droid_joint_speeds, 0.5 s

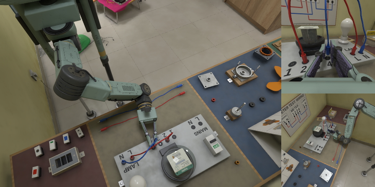R joints 1 113 -132 118 -155 103 138, 777 235 76, 99 -14 -7, -14 -99 2, 13. Torso joints 617. Base. Camera 958 147 836, -49 13 -86, 33 94 -4

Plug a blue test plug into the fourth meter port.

[-0.02, -0.04, -0.02, -0.03, -0.02, 0.01, 0.01, 1.00, 0.000, 0.000, 0.000, 0.000]
